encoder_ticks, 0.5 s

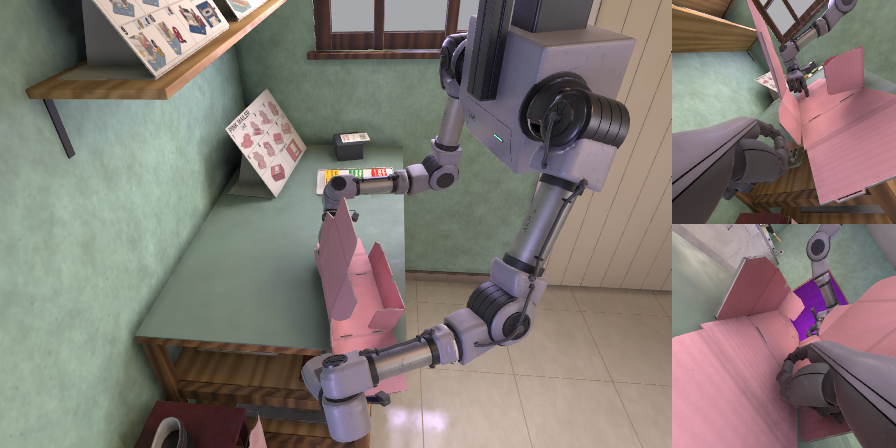R joints -3 8 96 62 -77 -103, 417 -151 797, 36 27 -89, -8 96 26, 0, tips 33 78 94, 27 111 121, 5 40 64, -11 38 58, -27 36 54. L joints 20 17 67 73 -87 -90, 491 232 815, 5 -35 -94, -15 92 -35, 0, tips 32 -78 95, 26 -110 122, 5 -40 64, -11 -38 58, -27 -36 54. Torso joints 532. Base. Camera 553 811 1653, -13 -80 -58, -98 19 -4
2015,2134,3144,2749,1167,873,0,33,78,94,27,111,121,5,40,64,-11,38,58,-27,36,54,2271,2239,2813,2884,1061,1019,0,32,-78,95,26,-110,122,5,-40,64,-11,-38,58,-27,-36,54,532,0,0,2048

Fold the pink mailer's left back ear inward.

2009,2122,3142,2697,1173,864,0,33,78,94,24,79,126,5,40,64,-11,38,58,-27,36,54,2035,2247,3075,2966,1198,952,0,32,-78,94,26,-111,121,5,-40,64,-11,-38,58,-27,-36,54,531,0,0,2048
